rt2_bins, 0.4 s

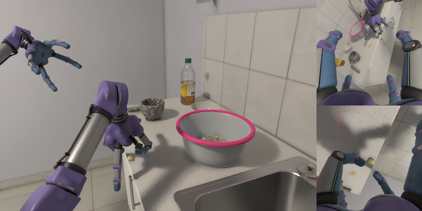R 635 -401 943, 34 9 -94, -24 97 0, 40, tips 0 -30 163, 146 0 158, 0 30 163, -146 0 157. L 738 1 1215, -4 -87 -50, -100 -1 9, 195, tips 0 110 179, 110 0 179, 0 -110 179, -110 0 179. Camera 85 -793 1386, 84 41 -37, 42 -90 -4

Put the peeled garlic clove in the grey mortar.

0 127 128 125 130 125 131 203 128 128 128 128 128 128 128 128 128 128 128 128 128 128 128 128 128 128 0 128 128 128 128 128 128 128 128 128 128 128 128
